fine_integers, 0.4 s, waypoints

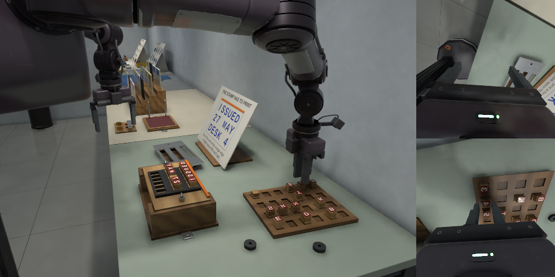R 587 -285 811, 0 0 -100, -45 -89 0, 28. L 330 256 891, 0 0 -100, 99 -13 0, 110. Base. Camera -87 -661 1203, 63 69 -36, 74 -67 -1
58700,-28525,81140,-30544,7332,-30,2769,33013,25617,89115,23610,20724,0,11000,0,0,0

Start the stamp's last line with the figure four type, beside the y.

58596,-28606,79137,-30546,7327,-23,2769,33017,25597,89111,23614,20725,1,11000,-10,2,4
